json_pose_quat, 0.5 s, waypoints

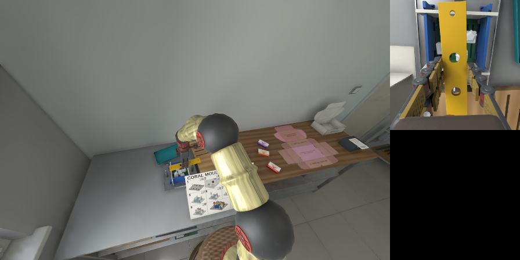R 584 209 1006, -1 4 -100, 98 20 0, 39. Base. Camera 61 187 1833, 71 -8 -70, -10 -99 0
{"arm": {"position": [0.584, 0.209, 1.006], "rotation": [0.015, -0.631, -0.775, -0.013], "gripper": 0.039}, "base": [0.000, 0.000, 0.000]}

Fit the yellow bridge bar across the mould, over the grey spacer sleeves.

{"arm": {"position": [0.581, 0.254, 0.990], "rotation": [0.023, -0.661, -0.750, -0.020], "gripper": 0.028}}
